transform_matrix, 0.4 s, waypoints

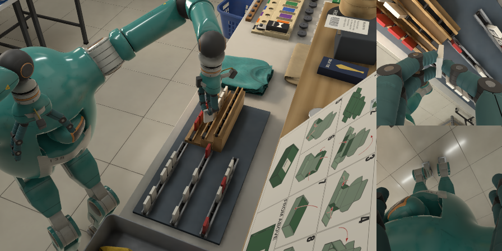R 256 -96 248, 0 -1 -100, -15 -99 1, 126, tips 0 -75 145, 12 74 147, -12 74 147. L 435 348 185, -2 3 -100, 89 -45 -3, 3, tips 0 10 145, 12 -9 146, -12 -9 147. Camera 992 -318 963, -50 51 -70, 72 70 0
right matrix: 0.989 -0.150 -0.004 0.256 -0.150 -0.989 -0.006 -0.096 -0.003 0.006 -1.000 0.248; gripper: 0.126; thumb: 0.000 -0.075 0.145; index: 0.012 0.074 0.147; middle: -0.012 0.074 0.147
left matrix: 0.449 0.893 -0.019 0.435 0.893 -0.449 0.029 0.348 0.018 -0.030 -0.999 0.185; gripper: 0.003; thumb: 0.000 0.010 0.145; index: 0.012 -0.009 0.146; middle: -0.012 -0.009 0.147

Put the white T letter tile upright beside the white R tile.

right matrix: 0.989 -0.150 -0.002 0.256 -0.150 -0.989 -0.005 -0.096 -0.002 0.006 -1.000 0.248
left matrix: 0.015 0.999 -0.041 0.410 1.000 -0.014 0.018 0.389 0.017 -0.042 -0.999 0.167; gripper: 0.000; thumb: 0.000 -0.004 0.138; index: 0.012 0.003 0.141; middle: -0.012 0.004 0.142
